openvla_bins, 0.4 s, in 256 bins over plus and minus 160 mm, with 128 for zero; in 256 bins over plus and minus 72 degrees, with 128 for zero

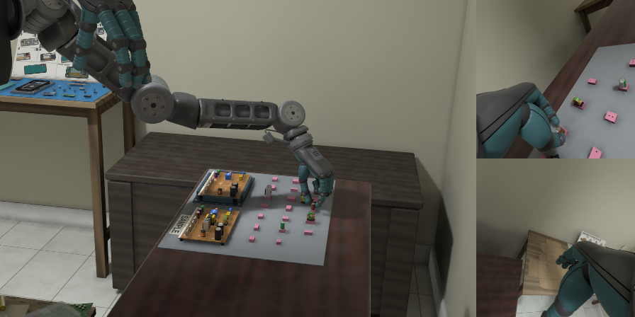R -163 -114 824, -2 94 34, 78 23 -58, 96, tips 15 -12 123, 21 106 124, 4 106 125, -13 107 122. L 191 107 1646, -3 94 34, -75 -24 62, 7, tips 15 -31 124, 15 -62 125, 7 -44 74, -10 -41 66. Base. Camera 682, 2 -94 -34

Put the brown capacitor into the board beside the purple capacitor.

128 128 128 128 128 128 255 128 128 128 128 128 128 128 128 128 128 128 128 128 132 129 128 128 128 1 128 125 128 128 133 128 128 128 128 128 128 128 128 128 128
